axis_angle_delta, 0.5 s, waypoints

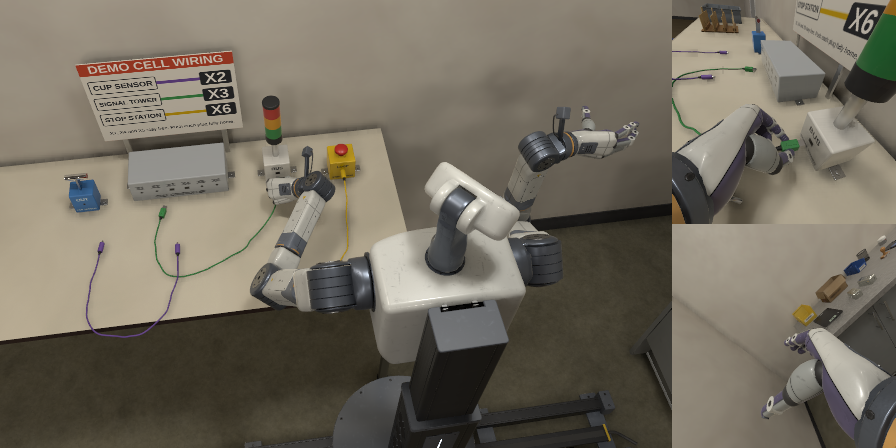R 377 -483 501, 76 -64 -14, -64 -77 4, 96, tips 15 -12 123, 21 106 124, 4 106 125, -13 107 122, -28 104 102. L 663 296 46, 66 0 -75, 0 -100 0, 3, tips 16 -35 123, 16 -61 124, 7 -45 63, -10 -43 56, -22 -42 50. Base. Camera -635 341 1647, 57 -10 -81, -15 -99 1

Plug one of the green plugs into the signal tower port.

right position: 0.0 0.0 0.0
left position: 1.5 -0.2 -0.1; rotation: 0.12 -0.89 0.44 1.1; gripper: 0.0; thumb: 0.1 -1.2 -0.4; index: 0.2 1.2 -0.4; middle: 0.0 0.0 0.1; ring: 0.0 0.0 0.0; little: 0.0 0.0 0.0
base: 0.0 0.0 0.0
